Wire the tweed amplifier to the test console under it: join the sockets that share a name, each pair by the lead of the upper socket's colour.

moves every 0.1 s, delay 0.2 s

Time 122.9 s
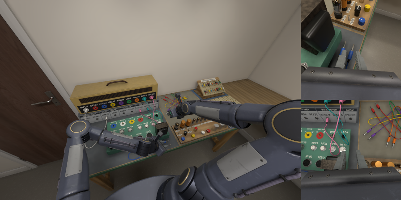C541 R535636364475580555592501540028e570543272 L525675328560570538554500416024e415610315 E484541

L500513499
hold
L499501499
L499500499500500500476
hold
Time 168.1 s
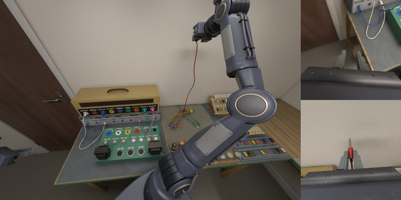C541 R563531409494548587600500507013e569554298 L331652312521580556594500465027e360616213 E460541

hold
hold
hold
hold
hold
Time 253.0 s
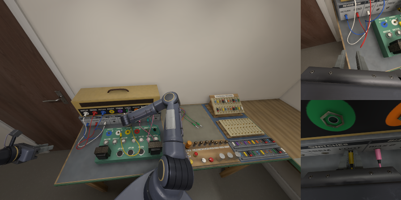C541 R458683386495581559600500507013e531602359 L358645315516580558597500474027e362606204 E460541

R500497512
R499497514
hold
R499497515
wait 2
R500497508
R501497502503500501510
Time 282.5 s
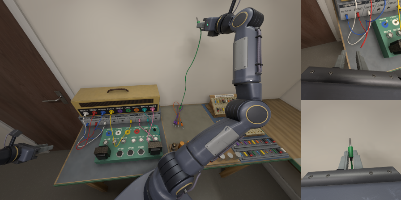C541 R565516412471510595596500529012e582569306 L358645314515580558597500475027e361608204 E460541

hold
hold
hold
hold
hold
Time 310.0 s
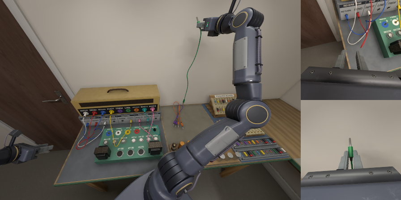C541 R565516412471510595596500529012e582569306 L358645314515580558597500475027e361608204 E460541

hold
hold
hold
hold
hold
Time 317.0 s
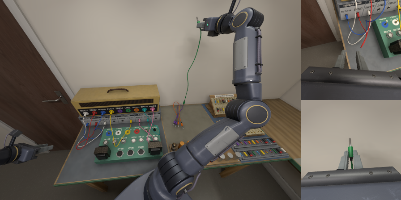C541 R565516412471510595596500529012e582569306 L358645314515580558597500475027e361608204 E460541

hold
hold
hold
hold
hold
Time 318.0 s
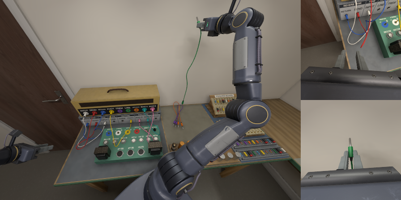C541 R565516412471510595596500529012e582569306 L358645314515580558597500475027e361608204 E460541

hold
hold
hold
hold
hold
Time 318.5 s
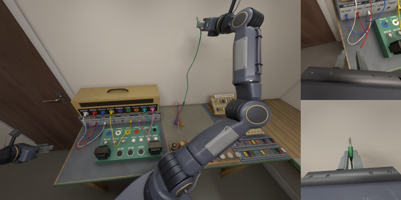C541 R565516412471510595596500529012e582569306 L358645314515580558597500475027e361608204 E460541

hold
hold
hold
hold
hold
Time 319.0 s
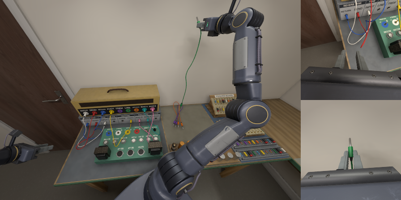C541 R565516412471510595596500529012e582569306 L358645314515580558597500475027e361608204 E460541

hold
hold
hold
hold
hold
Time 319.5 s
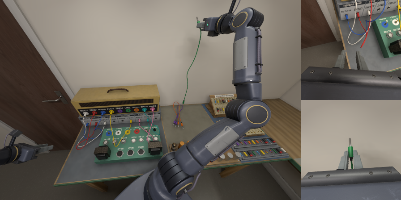C541 R565516412471510595596500529012e582569306 L358645314515580558597500475027e361608204 E460541

hold
hold
hold
hold
hold
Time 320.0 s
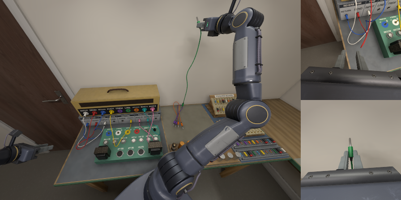C541 R565516412471510595596500529012e582569306 L358645314515580558597500475027e361608204 E460541

hold
hold
hold
hold
hold
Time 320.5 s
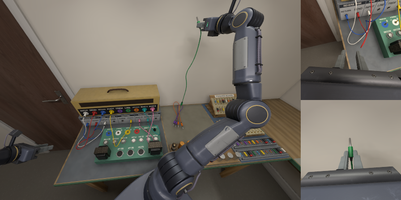C541 R565516412471510595596500529012e582569306 L358645314515580558597500475027e361608204 E460541

hold
hold
hold
hold
hold
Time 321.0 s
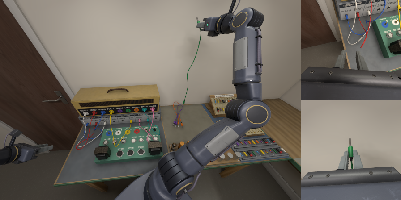C541 R565516412471510595596500529012e582569306 L358645314515580558597500475027e361608204 E460541

hold
hold
hold
hold
hold
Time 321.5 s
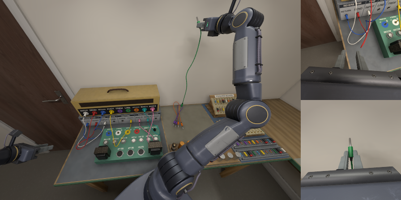C541 R565516412471510595596500529012e582569306 L358645314515580558597500475027e361608204 E460541

hold
hold
hold
hold
hold
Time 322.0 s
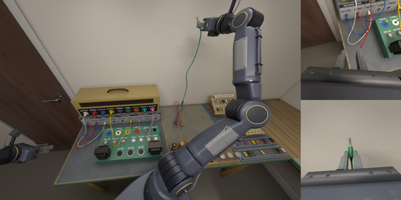C541 R565516412471510595596500529012e582569306 L358645314515580558597500475027e361608204 E460541

hold
hold
hold
hold
hold
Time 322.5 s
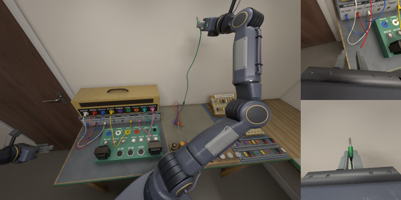C541 R565516412471510595596500529012e582569306 L358645314515580558597500475027e361608204 E460541

hold
hold
hold
hold
hold
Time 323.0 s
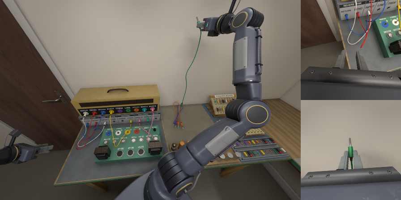C541 R565516412471510595596500529012e582569306 L358645314515580558597500475027e361608204 E460541

hold
hold
hold
hold
hold
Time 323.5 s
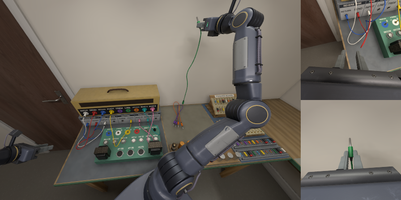C541 R565516412471510595596500529012e582569306 L358645314515580558597500475027e361608204 E460541

hold
hold
hold
hold
hold
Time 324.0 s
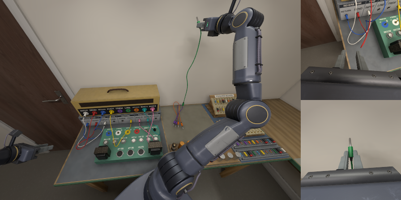C541 R565516412471510595596500529012e582569306 L358645314515580558597500475027e361608204 E460541

hold
hold
hold
hold
hold
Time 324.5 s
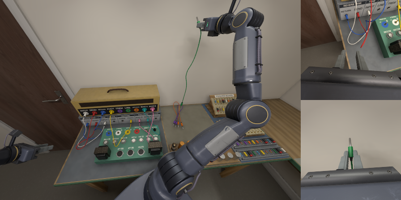C541 R565516412471510595596500529012e582569306 L358645314515580558597500475027e361608204 E460541

hold
hold
hold
hold
hold
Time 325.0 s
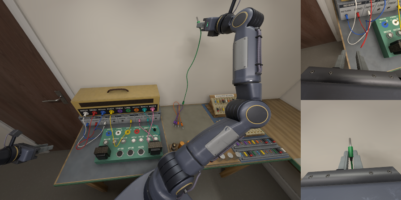C541 R565516412471510595596500529012e582569306 L358645314515580558597500475027e361608204 E460541

hold
hold
hold
hold
hold
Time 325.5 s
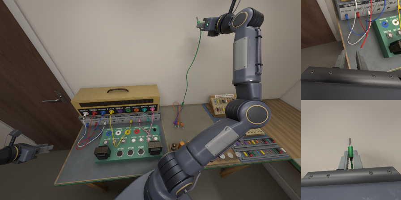C541 R565516412471510595596500529012e582569306 L358645314515580558597500475027e361608204 E460541

hold
hold
hold
hold
hold
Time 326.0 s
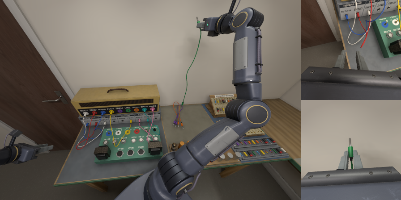C541 R565516412471510595596500529012e582569306 L358645314515580558597500475027e361608204 E460541

R494499493498497500500
R487498489497494499500
R485498487497493499500
R485498487497493499500
R485498487496493498500
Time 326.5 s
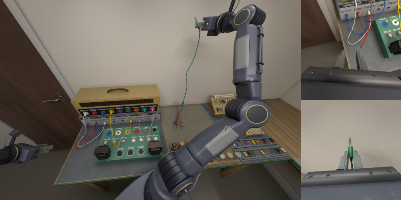C541 R562515410466513593594500535012e582569306 L358645314515580558597500475027e361608204 E460541

R484498486496493498500
R482498485497492498500
R479498483496490498500
R474498480495488497500e490492500
R468499477495486496500e489490499
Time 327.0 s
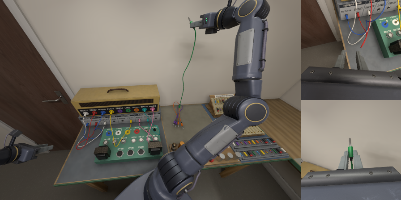C541 R552515403453521586588500548012e579566306 L358645314515580558597500475027e361608204 E460541

R460499473496483496500e489490499
R455499471496480497500e488492504
R451499469496479496500e486491506
R450500469497479496500e484491506
R450501470497481495500e483492508
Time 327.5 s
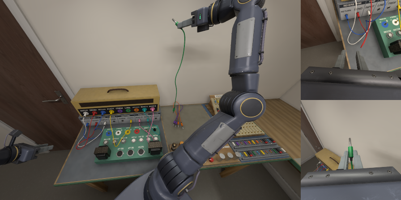C541 R531515390431531565569500573012e574561307 L358645314515580558597500475027e361608204 E460541

R450502472497482495500
R450502474497485495500
R450503477497487494500
R448503479498490494500
R450504482498492494500
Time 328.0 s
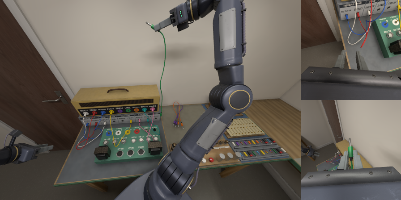C541 R502516376417542537541500591012e565557312 L358645314515580558597500475027e361608204 E460541

R451504483498494494500
R450505484498495494500
R452510487498497494500
R454516489498497493500
R462528492498498491500e484503513
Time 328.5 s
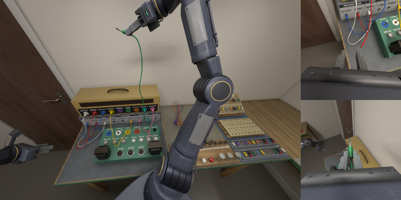C541 R474519368419553524529500596012e550552316 L358645314515580558597500475027e361608204 E460541

R471539495498499490500e495505510
R480546498498500490500e503505506
R485549499497501490500e505505504
R489552498497501490500e507505504
R492551495498501491500e509504501
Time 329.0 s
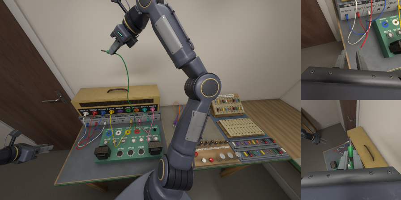C541 R456539366429568520527499596012e544553321 L358645314515580558597500475027e361608204 E460541

R494546482498501493500e512499493
R494541469498501494500e513495484
R493538461498502494500e510491480
R491537462498504495500e505491481
R487539468499506497500
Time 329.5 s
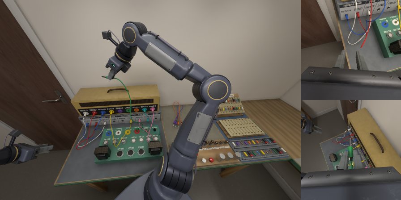C541 R451565357440578519530499596012e550553318 L358644314515580558597500474027e361607203 E460541

R483543475499508498500
R480543483499510498500
R478545488499512499500e482496506
R477545494500513500500e479504522
R477546499500514501500e473508529
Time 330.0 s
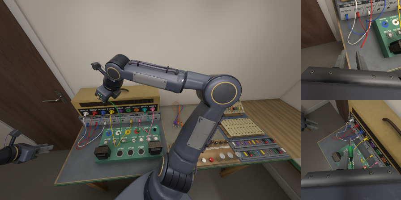C541 R441588343449582526544500590012e548547309 L358645315515580558597500475027e362608204 E460541

R476545501500514501500e466510531
R475545504500515500500e460512531
R475546508501516500500e454515529
R475545512501517500500
R477544515500517501500
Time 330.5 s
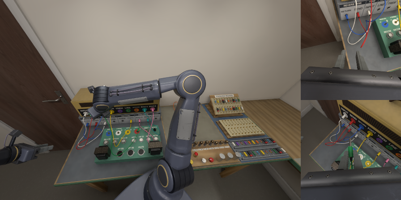C541 R428614344457582538567500575012e533551323 L358645314515580558597500475027e362608204 E460541

R478543517500517501500
R483543519501518500500
R488542519501518500500e460525513
R495542519500518500500e466526513
R500542520500518500500
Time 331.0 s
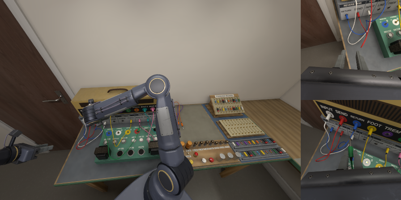C541 R417639353472582550587500549012e508561334 L358645314515580558597500475027e362607203 E460541

R503541520501517500500
R505540519500517500500
R510536519497516500500
R515533517495514500500e495523513
R515530514494508500500
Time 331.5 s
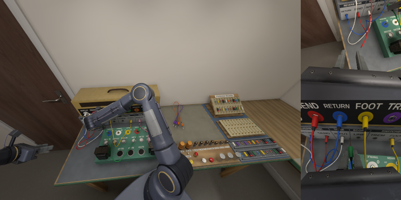C541 R417662364490582556598500518012e492574339 L359645314515580558597500475027e362607203 E460541

R512528511494503500500
R507523508496500500500
R503518506
R501510503500500500500
hold
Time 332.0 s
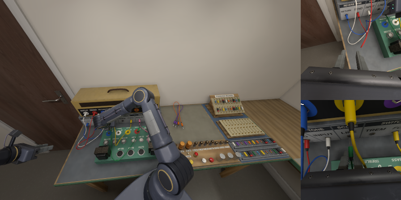C541 R423677370496587549600500507012e492584345 L359645314515580558597500475027e362607203 E460541

hold
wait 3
R502499500
hold
hold
R501499500
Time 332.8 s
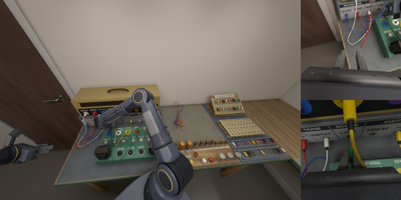C541 R423679371496587549600500507012e491586346 L359645314515580558597500475027e362607203 E460541

hold
R501499500499500500500
R500500501497500500500
R500501503497500500500
R500502506498500500500
R500502507
R501502508
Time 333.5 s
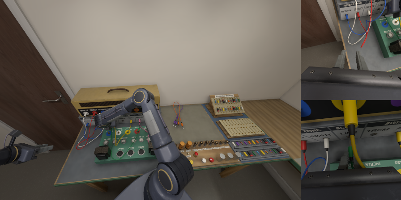C541 R422679372496589546600500507012e492586346 L359645314515580558597500475027e362607203 E460541

R501503508503500500500
R501504507509500500500
R501505506512500501500
R501507507511500501500
R501507509508500501500 L501500501500501500500
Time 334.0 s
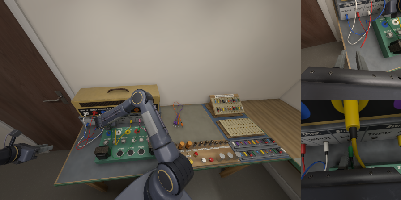C541 R422681375496584553600500507012e489587346 L358645314515580558597500475027e362608204 E460541

R501506511
R501503511
R501501509
R501501507 L502498499
R501500506
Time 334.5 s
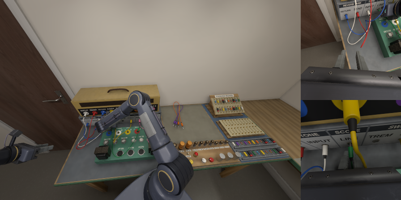C541 R422683378496579561600500507012e486588345 L358645315516580558596500474027e362608204 E460541

hold
hold
hold
hold
R501499508
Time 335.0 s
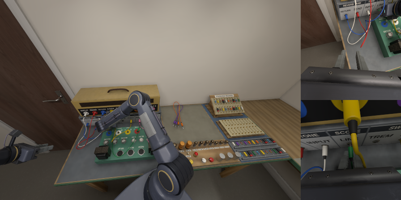C541 R422683378496579561600500507012e486589345 L359645315516580558596500474027e362608204 E460541

R500499511
R500498514
R500499516
R500499516
R500499516
R500498515
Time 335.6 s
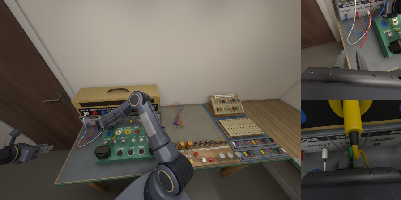C541 R421683381496580560600500507012e487589346 L359645315516580558596500474027e362608204 E460541

hold
R500498515
hold
hold
R501498508e502503502
R501498503503500501516
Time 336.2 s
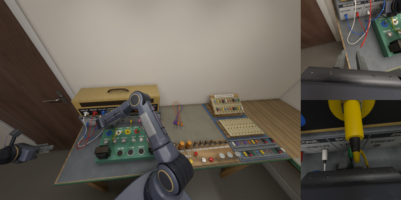C541 R421683382496581559600500507012e487590347 L358645315516580558596500474027e361608205 E460541

R501498502
hold
hold
R502499500
hold
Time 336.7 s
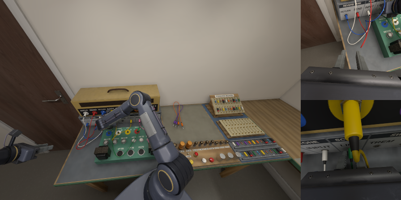C541 R422683381496579561600500507027e487589346 L359644314516580558596500474027e362608204 E460541

R501497499
R502490493
R503479485
R505467477500503500500
R508460471500508500500
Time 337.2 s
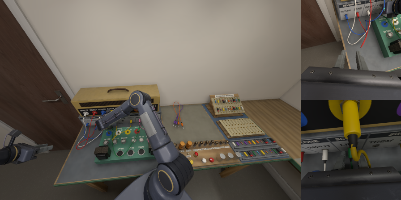C541 R422681380496579561600500507028e488588345 L359644314516580558596500474027e362608203 E460541

R513456469500513500500
R519456471502516500500e504475485 L503500500
R531460477507517499500e506476486 L511501503500499500500
R542465483511516498500e507476484 L522502507499499501500
R550471488515515496500e508479485 L534503511498499501500
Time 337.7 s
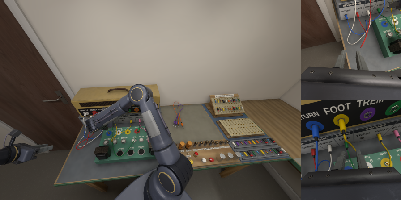C541 R427661366506578563599501490028e490574338 L359645314516580558596500474027e362608203 E460541

R555475491517515495500 L543505513498498500496
R558477494516516494500 L548506515498498500500
R559479494515517494500 L549507515498498501500e502486523
R560482494513519494500 L550506515498498501500e503487528
R560485495509521494500e506487488 L549506515497498501500e504487531
